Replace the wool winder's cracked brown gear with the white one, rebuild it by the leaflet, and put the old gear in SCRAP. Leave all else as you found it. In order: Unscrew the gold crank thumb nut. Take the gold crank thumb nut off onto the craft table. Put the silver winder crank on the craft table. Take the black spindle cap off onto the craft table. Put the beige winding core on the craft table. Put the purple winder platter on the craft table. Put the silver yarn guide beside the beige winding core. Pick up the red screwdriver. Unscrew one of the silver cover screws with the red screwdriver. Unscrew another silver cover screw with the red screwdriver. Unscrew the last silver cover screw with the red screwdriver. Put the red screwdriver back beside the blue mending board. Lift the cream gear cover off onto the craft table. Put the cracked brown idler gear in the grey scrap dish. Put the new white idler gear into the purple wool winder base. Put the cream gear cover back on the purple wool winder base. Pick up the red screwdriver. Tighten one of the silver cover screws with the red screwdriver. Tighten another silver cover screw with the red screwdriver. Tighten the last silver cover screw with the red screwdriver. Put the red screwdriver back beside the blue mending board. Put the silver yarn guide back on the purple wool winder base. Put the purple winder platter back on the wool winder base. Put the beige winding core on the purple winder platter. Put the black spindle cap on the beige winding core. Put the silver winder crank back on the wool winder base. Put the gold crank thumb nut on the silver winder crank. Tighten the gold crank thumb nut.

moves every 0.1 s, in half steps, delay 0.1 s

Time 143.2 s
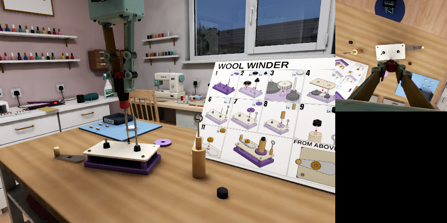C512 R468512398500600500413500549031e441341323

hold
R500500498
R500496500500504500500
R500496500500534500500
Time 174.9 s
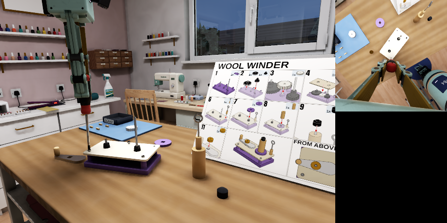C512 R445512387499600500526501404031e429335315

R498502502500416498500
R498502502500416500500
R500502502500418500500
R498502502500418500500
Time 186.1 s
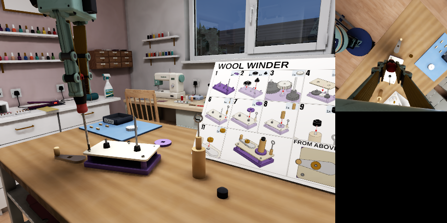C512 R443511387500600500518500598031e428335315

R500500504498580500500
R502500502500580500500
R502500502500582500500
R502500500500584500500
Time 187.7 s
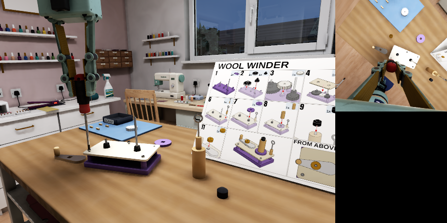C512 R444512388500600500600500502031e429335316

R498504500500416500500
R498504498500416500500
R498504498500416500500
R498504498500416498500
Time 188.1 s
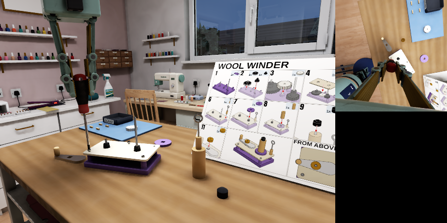C512 R444512388500600500581500558031e428335316

R498504498498416500500
R498504498498416500500
R498504498500416500500
R500504496500416500500
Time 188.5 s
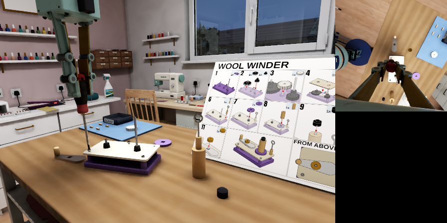C512 R443512387500600500533500594031e428335316

R500504496500418500500
R500504498498438500500
R500504498498470500500
hold
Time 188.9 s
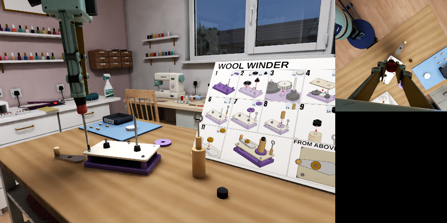C512 R443512387500600500484500599031e428335315

R500504498500498500500
hold
hold
R500498500498502500500
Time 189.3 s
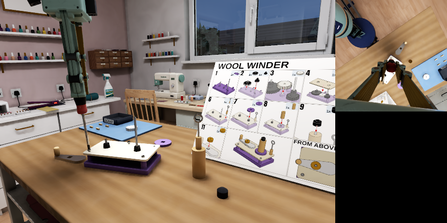C512 R443512387500600500483500599031e428335315

R502488500500510500500
R508484498500530500500
R516484493500558500500
R522490493498576500500
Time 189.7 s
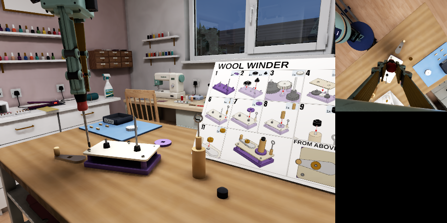C512 R444510387500600500499500600031e428334313

R522492493498582500500
R522496495500582498500
R522496493500582498500
R522496493500584498500
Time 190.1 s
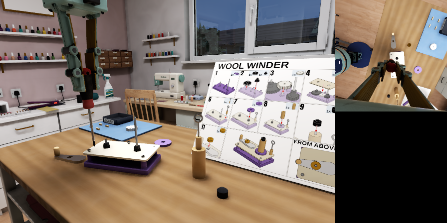C512 R449508385500600500557500582031e430334312

R522496493500584498500
R522498493500582500500
R522498493500582500500
R522498493500582500500
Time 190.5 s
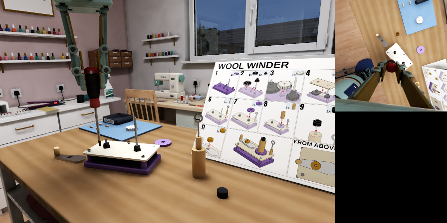C512 R453508383500600500594500534031e432333310

R522498493498582498500
R521498491498582498500
R522500493500584498500
R522500493500584498500
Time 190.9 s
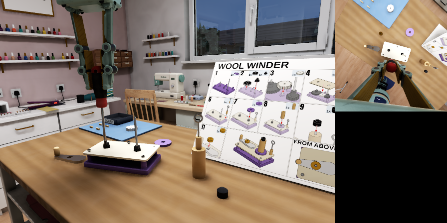C512 R458507382500600500597500474031e434333309

R522500493500582500500
R522500493500582500500
R524500493500584498500
R522498493500584498500
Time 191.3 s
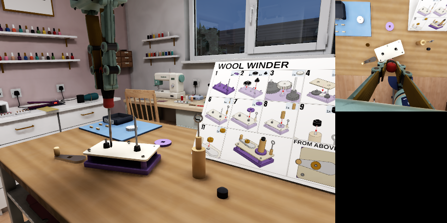C512 R463508380500600500563500423031e436333309

R522498493500582498500
R522500493500582500500
R522502493500582500500
R522502493500584500500
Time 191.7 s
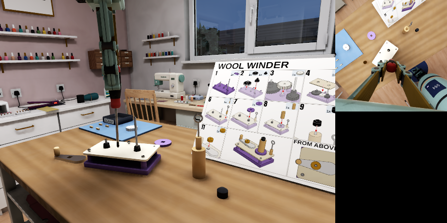C512 R467508379500600500507500400031e438333308

R522500493500584498500
R522500493500582498500
R522500493500582498500
R522500493500582500500
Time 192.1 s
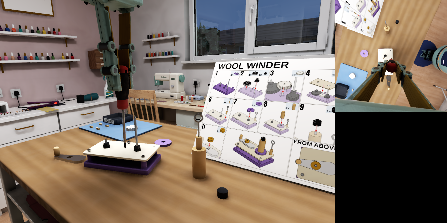C512 R472508377500600500448500415031e440333307

R522502493500582500500
R522502493500584498500
R522502493500584498500
R522502493500582498500
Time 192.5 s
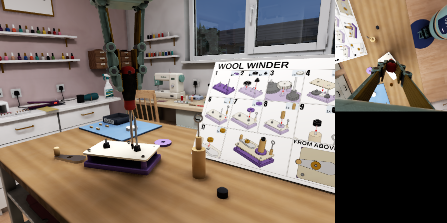C512 R477508375500600500408500461031e443334307

R522504493500582500500
R520504493500574500500
R516506493500560498500
R510504495500538498500
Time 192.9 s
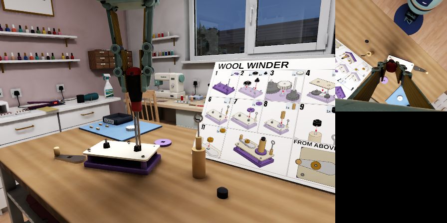C512 R481509374500600500401500517031e445334307

hold
R500500500
R498500500498500500500
R500500500
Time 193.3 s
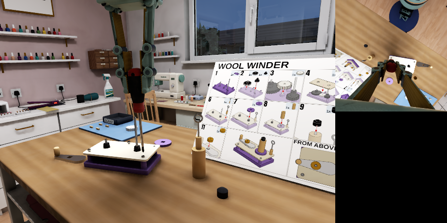C512 R482510374501600500404501528031e446334307

hold
hold
hold
R500500500502502500500
hold
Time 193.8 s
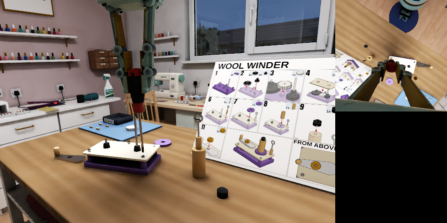C512 R482510374500600499404501528031e446334307

hold
R500508502
R500516504
R500518504
